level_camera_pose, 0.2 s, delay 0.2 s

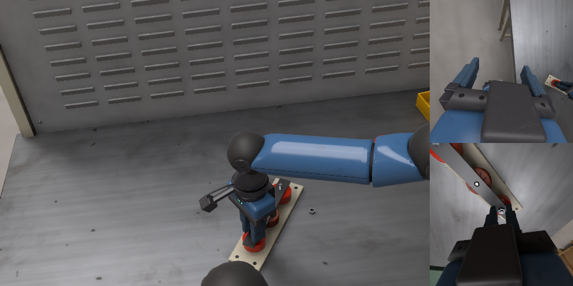R -4 941 734, 0 100 0, 55 0 -83, 21. L -135 718 353, -49 86 13, 20 -4 98, 94. Base. Camera 1002, -6 68 73, 100 9 0
R499735434500600500555500417021 L466680338451586513520496598094 B500500500

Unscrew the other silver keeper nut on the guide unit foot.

R499735434500600500555500416000
